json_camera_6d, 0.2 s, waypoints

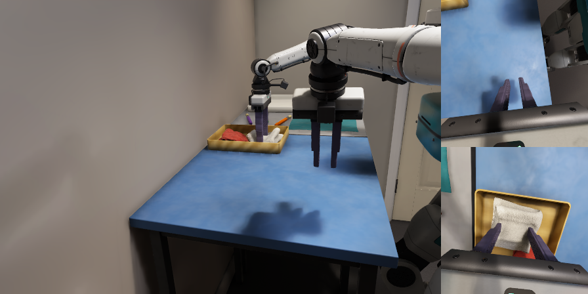R 162 -43 1216, 7 94 34, -35 35 -87, 72. L 233 29 697, 16 81 56, 94 4 -33, 24. Base. Camera 416, -7 -94 -34
{"right": {"position": [0.162, -0.043, 1.216], "rotation": [0.935, 0.058, -0.350, -0.347, 0.346, -0.872], "gripper": 0.072}, "left": {"position": [0.233, 0.029, 0.697], "rotation": [0.297, -0.578, 0.760, 0.941, 0.044, -0.334], "gripper": 0.024}, "base": [0.000, 0.000, 0.000]}

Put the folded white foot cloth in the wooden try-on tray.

{"right": {"position": [0.164, -0.040, 1.217], "rotation": [0.935, 0.052, -0.350, -0.346, 0.348, -0.871], "gripper": 0.073}, "left": {"position": [0.232, 0.029, 0.698], "rotation": [0.297, -0.578, 0.760, 0.941, 0.043, -0.335], "gripper": 0.024}, "base": [0.000, 0.000, 0.000]}
